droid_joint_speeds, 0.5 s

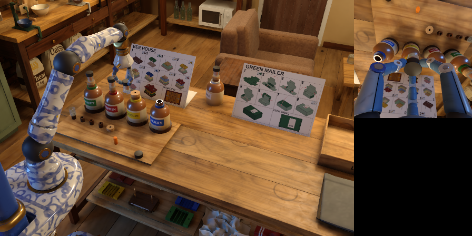R joints 17 29 17 67 -8 83 -72, 599 -65 293, 3 0 -100, 34 94 1, 33, tips 0 -24 146, 20 12 146, -23 12 147. Torso joints 525. Base. Camera -559 -888 1118, 72 34 -60, 43 -90 0

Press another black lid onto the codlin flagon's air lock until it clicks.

[0.00, -0.01, 0.00, 0.01, 0.00, 0.00, 0.00, 0.88, 0.000, 0.000, 0.000, 0.001, -0.002, -0.002, -0.002, 0.002, 0.000, 0.000, 0.043, -0.003, 0.000]
